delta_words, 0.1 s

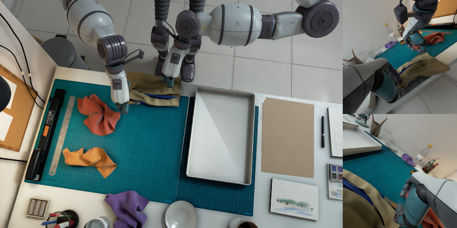R -180 1003 359, 0 100 -1, -1 -1 -100, 10, tips 24 36 133, 26 79 135, 8 54 93. L -3 991 463, -7 100 -2, 25 3 97, 0, tips 22 -50 151, 29 -69 154, 6 -69 153. Base. Camera 1038, 1 96 29, 100 -1 0

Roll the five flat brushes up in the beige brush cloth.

R right 2 down 13t500500500i500500500m500500500 L right 0t501495498i501505499m500501500 B500500500
